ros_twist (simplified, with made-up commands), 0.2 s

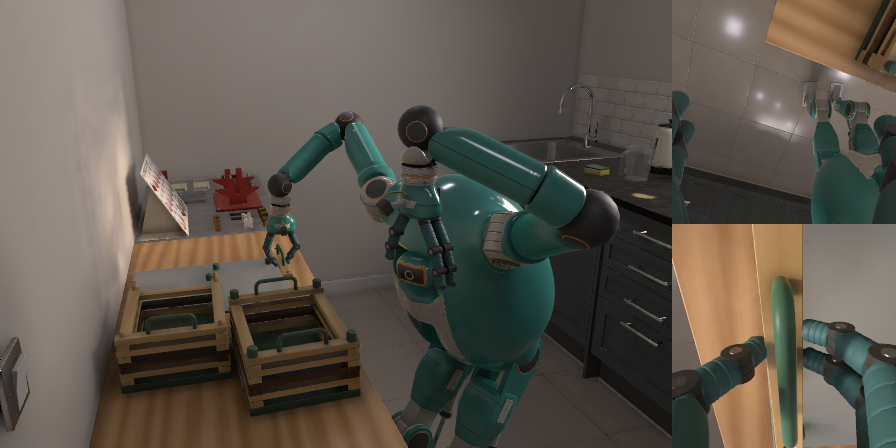R 273 -486 891, 3 -1 -100, 96 -28 3, 20, tips 0 -19 145, 12 18 146, -12 18 146. L 399 313 1169, 0 0 -100, 0 -100 0, 126, tips 0 75 145, 12 -74 147, -12 -74 147. Base. Camera 1004 1049 1552, -49 -81 -31, -85 52 -2

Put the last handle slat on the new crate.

right_twist: {linear: {x: 0.107, y: 0.018, z: 0.100}, angular: {x: -0.01, y: 0.01, z: 0.49}}
right_gripper: {position: 0.005}
right_thumb: {thumb_x: 0.000, thumb_y: 0.000, thumb_z: 0.000}
right_index: {index_x: 0.000, index_y: 0.000, index_z: 0.000}
right_middle: {middle_x: 0.000, middle_y: 0.000, middle_z: 0.000}
left_twist: {linear: {x: 0.000, y: 0.000, z: 0.000}, angular: {x: 0.00, y: 0.00, z: 0.00}}
left_gripper: {position: 0.126}
left_thumb: {thumb_x: 0.000, thumb_y: 0.000, thumb_z: 0.000}
left_index: {index_x: 0.000, index_y: 0.000, index_z: 0.000}
left_middle: {middle_x: 0.000, middle_y: 0.000, middle_z: 0.000}
cmd_vel: {linear: {x: 0.000, y: 0.000}, angular: {z: 0.00}}
